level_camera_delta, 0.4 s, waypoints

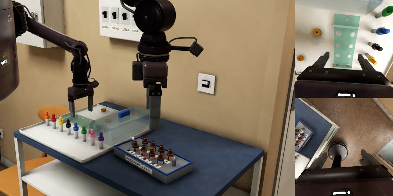R 16 265 700, 0 100 0, 5 0 -100, 110. L -286 545 1443, 0 100 0, -63 0 -78, 93. Base. Camera 620, 1 31 95, 100 -2 0

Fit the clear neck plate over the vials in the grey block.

R500500500500500500500 L500542500 B500500500
